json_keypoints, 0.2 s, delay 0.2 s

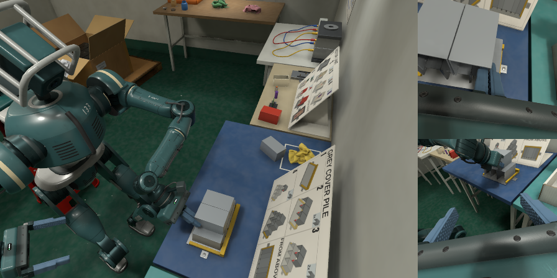R 328 -252 201, 49 80 -35, 86 -52 1, 110. L 573 8 93, 74 13 -66, 17 -99 0, 2. Base. Camera 823 -278 826, -39 60 -70, 86 52 -4
{"right": {"points": [269.0, -348.2, 242.7, 272.0, -218.5, 200.4, 383.3, -285.6, 202.1]}, "left": {"points": [483.7, -7.3, 172.0, 574.5, -2.3, 93.0, 570.9, 19.0, 93.1]}, "base": [0.0, 0.0, 0.000]}

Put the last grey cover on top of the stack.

{"left": {"points": [482.7, -7.4, 172.4, 575.0, -10.7, 93.4, 568.4, 27.1, 93.5]}, "base": [0.2, 0.0, 0.000]}
